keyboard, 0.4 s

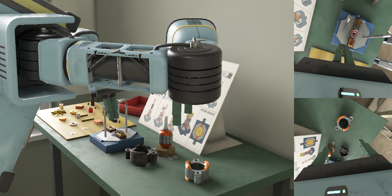R 95 340 1019, 0 100 0, -37 0 -93, 94. L -111 435 1292, 23 93 -27, -76 0 -65, 9. Base. Camera 500, 0 28 96, 100 0 0

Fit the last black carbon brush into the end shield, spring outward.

L> a1 s34 e6 x2
